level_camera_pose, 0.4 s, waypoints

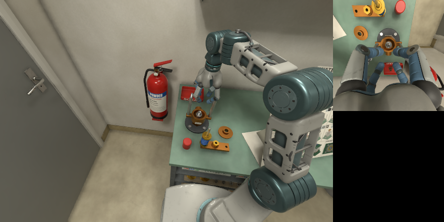R 177 507 498, 0 100 0, -60 0 80, 41, tips 0 -30 158, 30 0 158, 0 30 158, -30 0 157. Base. Camera 1559, 0 78 63, 100 0 0
R544627374500600500440500580041t500500500i500500500m500500500r500500500 B500500500

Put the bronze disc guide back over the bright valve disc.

R549624361500600500440500580045t500498500i502500500m500502500r498500500
